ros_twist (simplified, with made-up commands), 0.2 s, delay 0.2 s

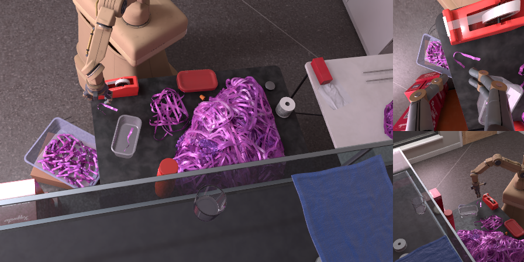R 238 -307 95, -6 5 -100, 65 76 0, 36, tips 0 -25 122, 10 25 123, -10 25 123. Camera 914 -679 1445, -24 38 -89, 66 74 14

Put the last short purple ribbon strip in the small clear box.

twist: {linear: {x: -0.002, y: 0.000, z: -0.047}, angular: {x: 0.00, y: 0.00, z: 0.00}}
gripper: {position: 0.036}
thumb: {thumb_x: 0.000, thumb_y: 0.000, thumb_z: 0.000}
index: {index_x: 0.000, index_y: 0.000, index_z: 0.000}
middle: {middle_x: 0.000, middle_y: 0.000, middle_z: 0.000}
